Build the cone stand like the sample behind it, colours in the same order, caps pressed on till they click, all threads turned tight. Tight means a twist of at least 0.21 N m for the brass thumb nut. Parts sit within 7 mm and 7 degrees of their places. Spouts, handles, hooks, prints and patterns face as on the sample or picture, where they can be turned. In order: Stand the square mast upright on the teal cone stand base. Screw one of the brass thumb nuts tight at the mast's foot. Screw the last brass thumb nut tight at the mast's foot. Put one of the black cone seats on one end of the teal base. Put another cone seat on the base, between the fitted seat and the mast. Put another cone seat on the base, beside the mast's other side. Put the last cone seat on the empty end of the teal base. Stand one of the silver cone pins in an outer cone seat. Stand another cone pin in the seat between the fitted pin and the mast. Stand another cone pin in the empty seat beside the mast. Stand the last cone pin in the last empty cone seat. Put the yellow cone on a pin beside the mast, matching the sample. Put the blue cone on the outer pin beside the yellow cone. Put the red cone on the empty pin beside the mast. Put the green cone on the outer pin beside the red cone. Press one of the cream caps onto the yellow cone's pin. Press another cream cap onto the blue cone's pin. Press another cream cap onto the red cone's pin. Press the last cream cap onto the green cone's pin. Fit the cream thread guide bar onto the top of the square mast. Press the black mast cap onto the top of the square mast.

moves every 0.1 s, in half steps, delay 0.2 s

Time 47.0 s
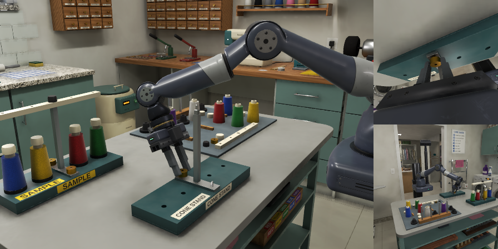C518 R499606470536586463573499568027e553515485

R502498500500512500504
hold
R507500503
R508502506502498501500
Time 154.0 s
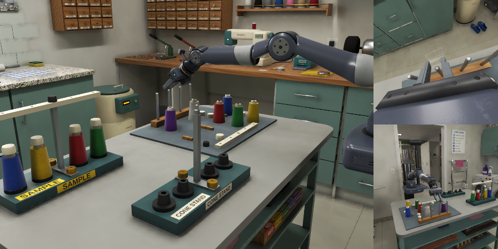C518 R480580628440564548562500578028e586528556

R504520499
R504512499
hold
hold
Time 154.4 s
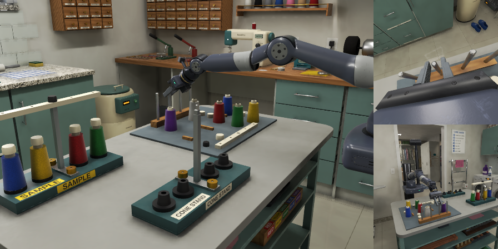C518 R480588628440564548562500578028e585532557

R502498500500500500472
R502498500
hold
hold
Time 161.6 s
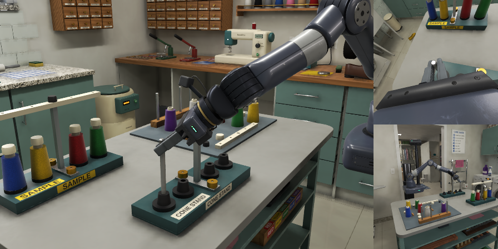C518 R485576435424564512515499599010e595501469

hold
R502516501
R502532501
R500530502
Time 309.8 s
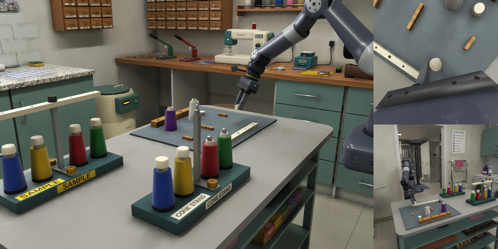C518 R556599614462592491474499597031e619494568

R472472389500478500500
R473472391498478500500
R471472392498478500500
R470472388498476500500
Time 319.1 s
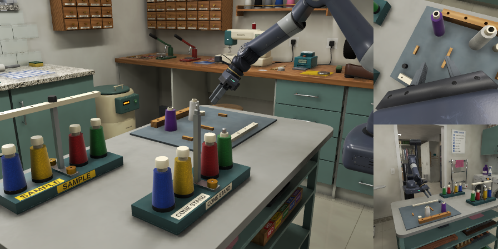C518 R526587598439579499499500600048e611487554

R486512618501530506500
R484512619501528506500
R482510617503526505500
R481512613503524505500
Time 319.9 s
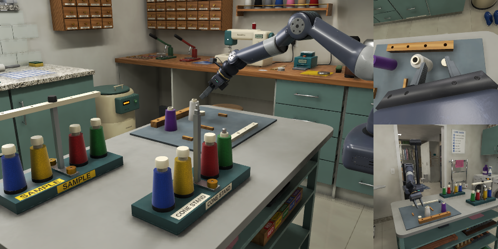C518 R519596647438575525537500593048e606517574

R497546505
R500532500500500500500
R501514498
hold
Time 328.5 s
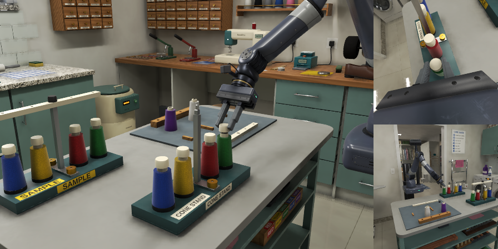C518 R529581491459574447422500562030e609475515

hold
R500508500
R500516498
R499522496
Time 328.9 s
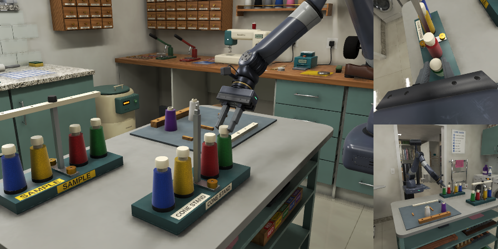C518 R528582491458574447422500562030e609475516

R499528496
R501528496
hold
hold
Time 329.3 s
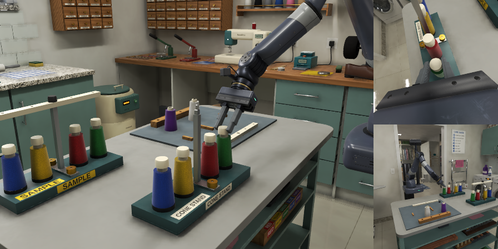C518 R528582490457573446421500562031e608476516

R504518499
R507510503
R507504503
R505500503
hold
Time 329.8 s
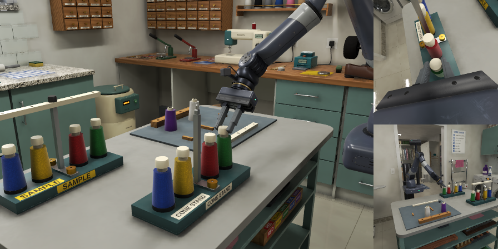C518 R528582490458573446422500562030e608476516

hold
R504500501500500500500
R504500501500500500512
hold
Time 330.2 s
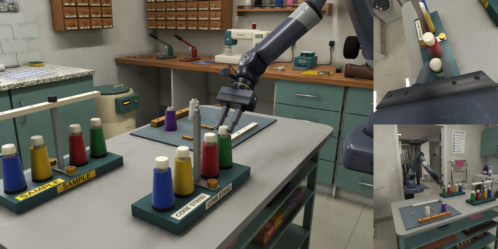C518 R528582491458574447422500562030e608475516

hold
hold
hold
hold
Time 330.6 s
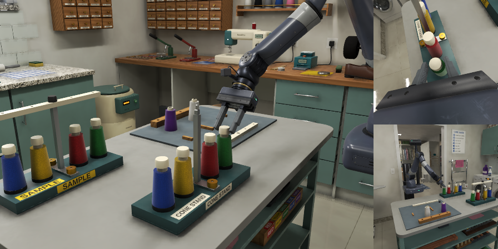C518 R529582491458574447422500562042e608475516

R502488501
R503478503
R505472513
R507472523500500500497
R511480530
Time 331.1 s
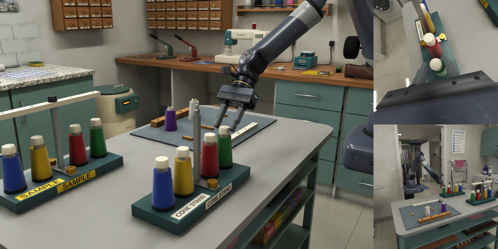C518 R529580491458574447422500562042e610474515

R513492540502500500500
R517502556
R521510571501498498500
R525520589503498497500
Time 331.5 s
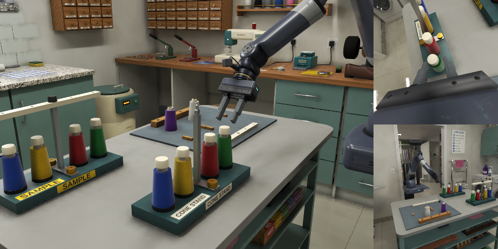C518 R531576497459574448422500562039e613472518

R528528604505498497500
R532532614505498497500
R532534614505498495500
R532536614507498494500
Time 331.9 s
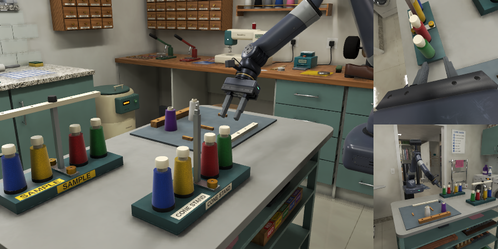C518 R536580516461576449421500561039e613474527

R532538614507498496500
R532538612507498496500
R532540612507498494500
R529544608505498497500
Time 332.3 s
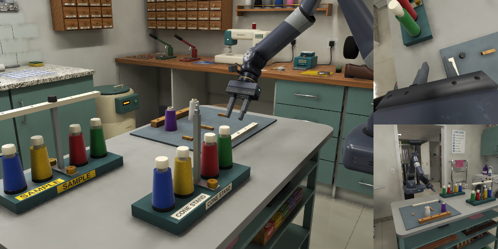C518 R544590545465580452420500559039e612481544

R527546600505498497500
R523548581
R517546554
R511538530502498500500
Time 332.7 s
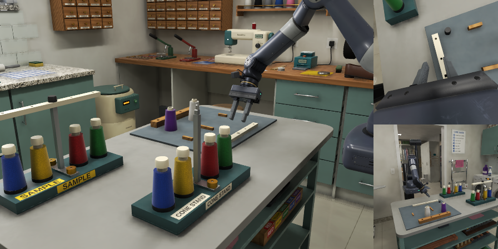C518 R549598565468582454419501558039e611488554

R505526511
R502514501
hold
hold
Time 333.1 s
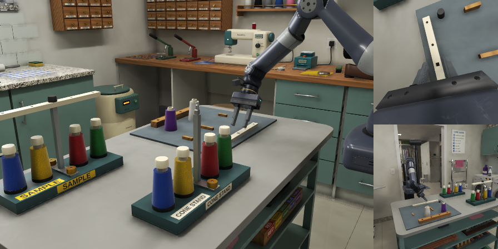C518 R552607573469583454418501557039e610495561

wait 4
R500498498
hold
hold
hold
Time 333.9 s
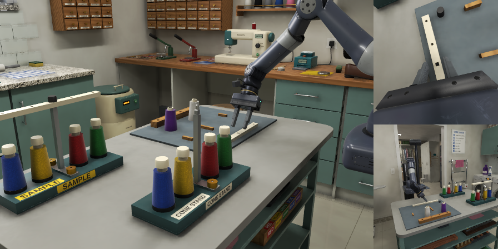C518 R551607573469583454418501557039e610495561

R501508498
R501518498
R502526500
R502528500
R502522500
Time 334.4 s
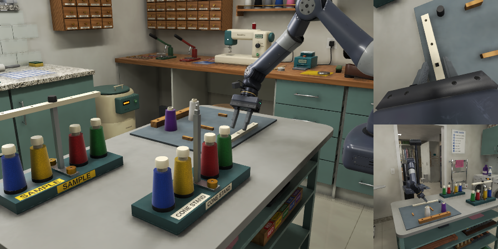C518 R551609573469583454418501557039e609496562

R502514500
R502506500
hold
hold
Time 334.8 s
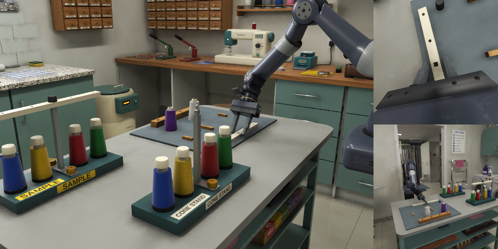C518 R551615573469583454418501557039e607499563

R502498500500500500461
hold
hold
hold
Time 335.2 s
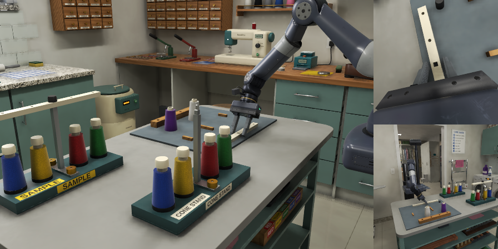C518 R551615573469583454418501557033e607500563

hold
hold
R500488498
R497474495
R486456483
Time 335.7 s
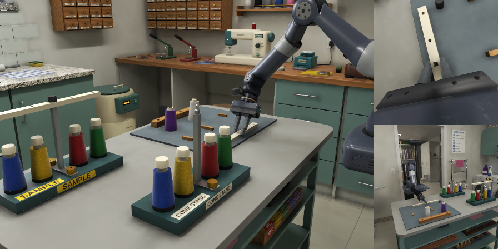C518 R551615573469583454418501557023e607500563

R474442467
R459434446
R448434428
R444434417
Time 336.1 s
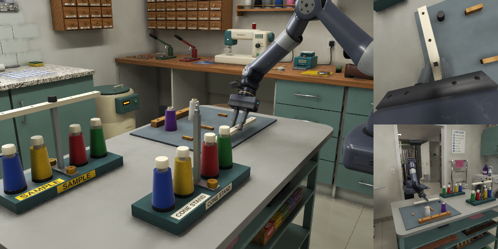C518 R548606569469583454418500557023e608494558

R445436412
R444438410
R448440409
R452440408498502500500
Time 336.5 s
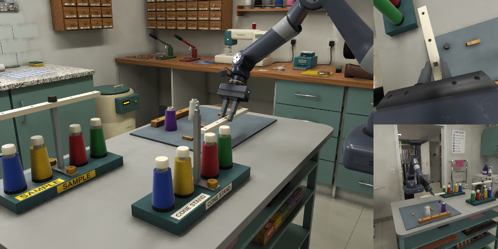C518 R535592552469583455418501557023e606486545

R454440406
R457440403
R463440402500500502500
R467440401
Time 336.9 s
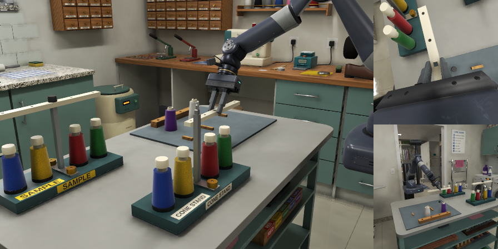C518 R523579532469583455419501558023e606481532

R468438399
R472440398
R478440398
R482440395
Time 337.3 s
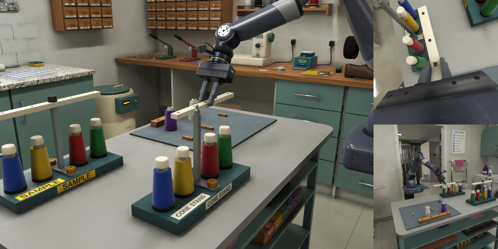C518 R515567510468584455419500558023e607477521

R484442397
R488444394498502500500
R491452397
R494466405
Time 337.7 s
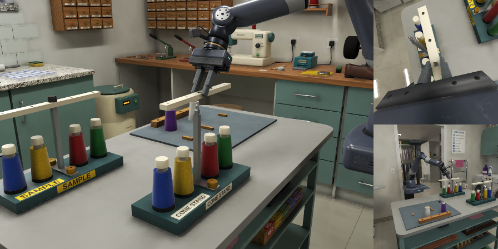C518 R510554487468584456419500558023e608475511

R500482420
R502504448
R502520475
R502522491
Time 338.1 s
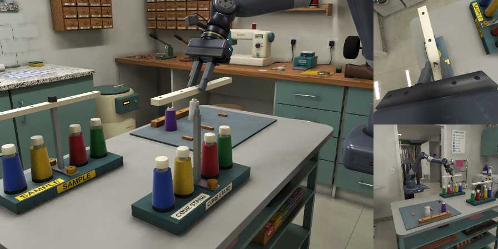C518 R508547464467583455419500559023e608476502

R504514499
R502506501
hold
hold
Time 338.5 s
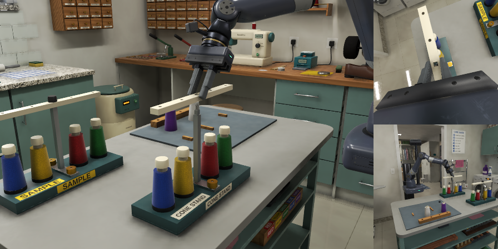C518 R508551462467583455419500559023e607476501

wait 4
R503498503
hold
hold
hold
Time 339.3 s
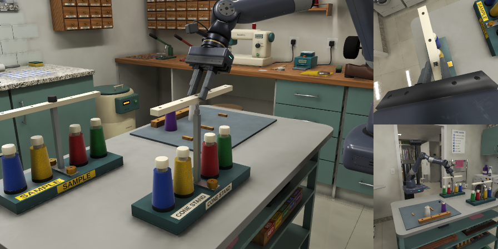C518 R508552463467583455419500559023e607477501

R504506499
R504514499
R502516500
R502514501
R502514501
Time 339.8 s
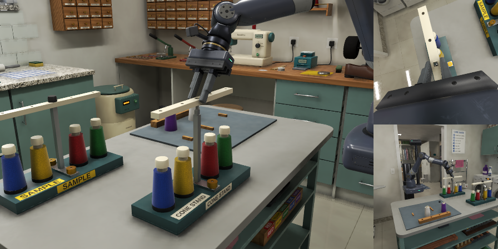C518 R508554462467583455419500559023e606477501

R502512501
R502508501
hold
hold
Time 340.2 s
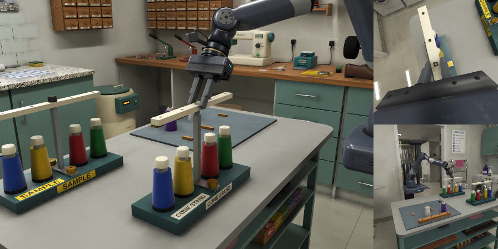C518 R508557462467583455419500559023e605478501

hold
R502502501
R502510501
R502514501
R502512500
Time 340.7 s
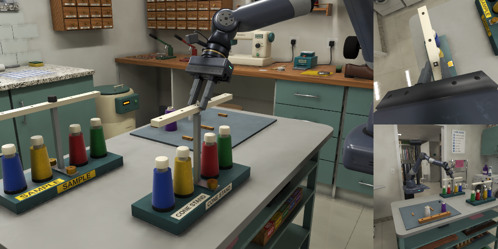C518 R508558462467583455419500559023e605478501

hold
hold
R502500501500500500511
hold
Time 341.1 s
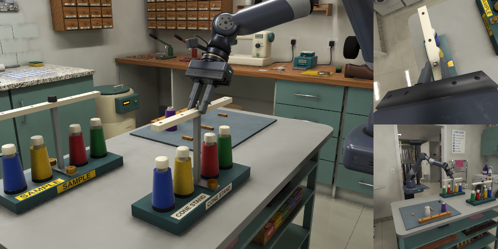C518 R508560462467583455419500559023e604479501

R502500501
hold
hold
hold
R502490501
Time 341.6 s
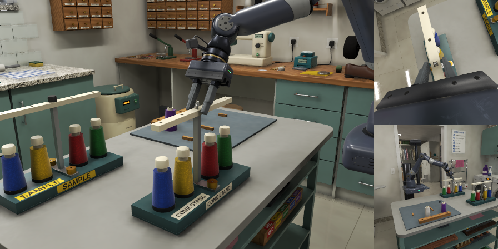C518 R508560462467583455419500559034e604479501

R502480501
R501476504
R499478506500500500506
R496478509500502500500
R497480513502502500500
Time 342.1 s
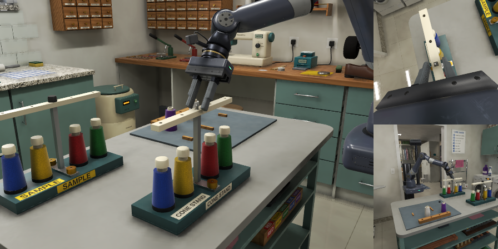C518 R508558463467583455419500559034e605478501

R497484521
R492488528502502500500
R489494542503504497500
R486502557503504497500
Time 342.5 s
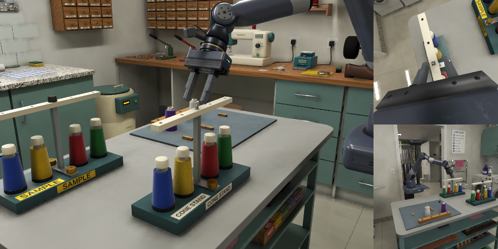C518 R507554466467584456420500560040e606477502

R484510580505506495500
R483516596509508494500
R488520607512510491500
R496522616512512489500
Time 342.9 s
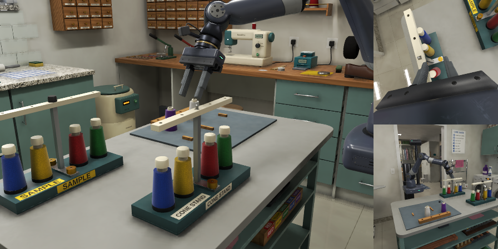C518 R503554478468586460422500563040e603479506

R504524622512514489500
R512522621514514489500
R521522616514512489500
R531522618514512489500
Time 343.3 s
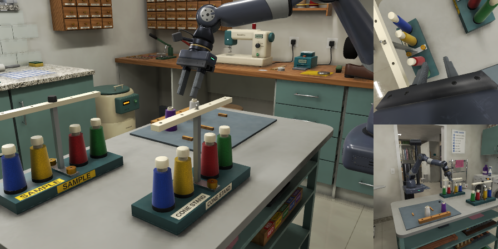C518 R502559504472591470428501569040e600482515

R541520614512512489500
R548522608510512489500
R553534605510512489500
R552548593508508492500
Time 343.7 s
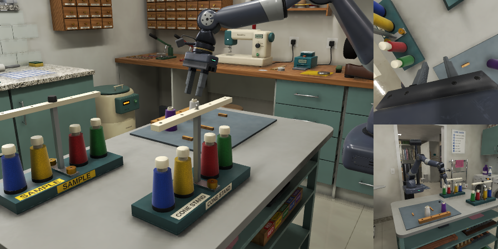C518 R509565532479596482436500577040e601483525

R537578561505506495500
R518602527
R508614506501500498500
R504608501
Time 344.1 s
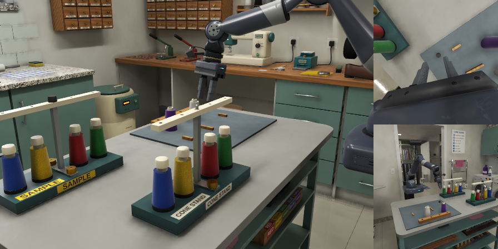C518 R518576548483598488440500580040e601484530

R502592500
R502572500
R502550500
R502530500
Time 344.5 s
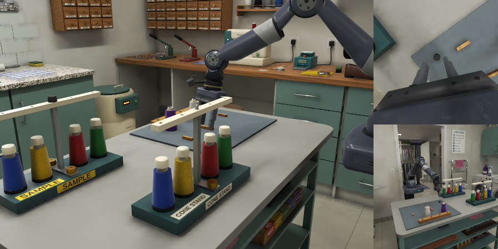C518 R519600549485598488440500580040e593494533

R504514499
hold
hold
hold
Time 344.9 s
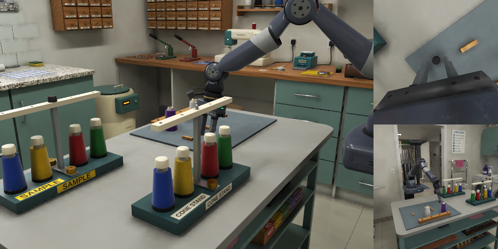C518 R519608549484598488440500580040e591498534

hold
R502508500
R502518500
R502526500
R502526500
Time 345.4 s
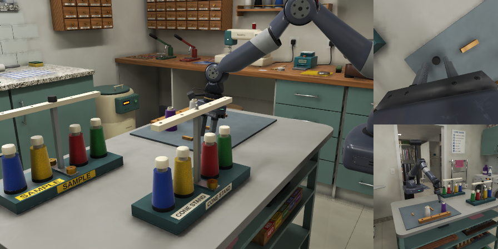C518 R519610549484598488440500580040e590499535

R502522500
R502514501
R502504501
hold
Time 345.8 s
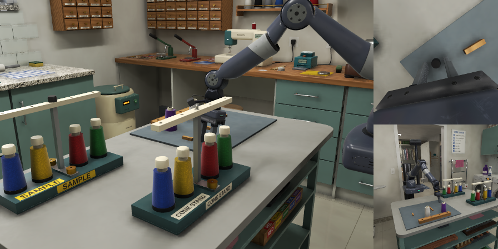C518 R519616549484598488440500580040e588502535

R502498500500502500460
hold
hold
hold
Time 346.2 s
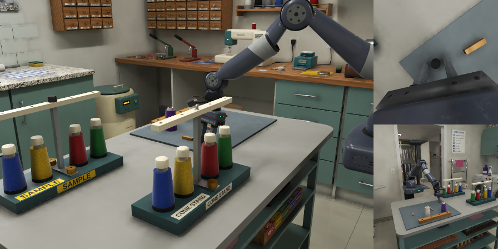C518 R519616549484598488441500580034e588502535

hold
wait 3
R502488500
R502476500
R497462495
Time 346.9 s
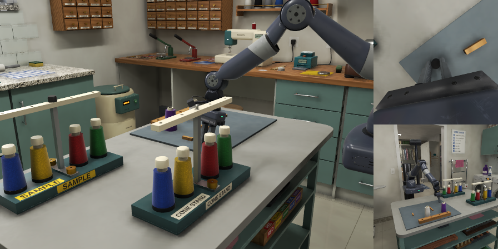C518 R519616549484598488441500580023e588501535

R490452484
R480440466500498500500
R472430449500496500500
R468428433500494500500
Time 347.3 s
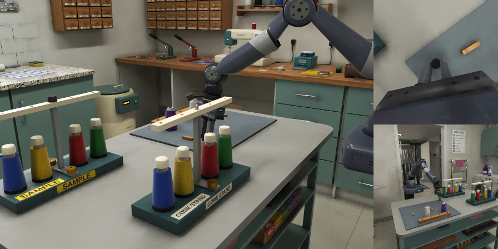C518 R517609547484598488441500581023e590498533

R466426424500492500500
R468426415500492500500
R470428415500492500500
R475430411498490500500
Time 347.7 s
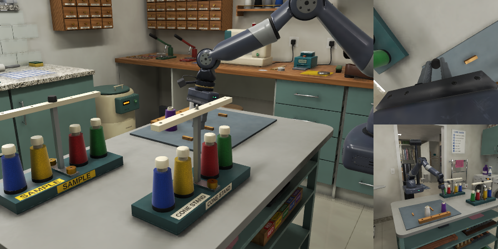C518 R510593534485598488437500578023e591494525

R480430412498490500500
R485428409500490502500
R491430410500490500500
R497432408498490500500
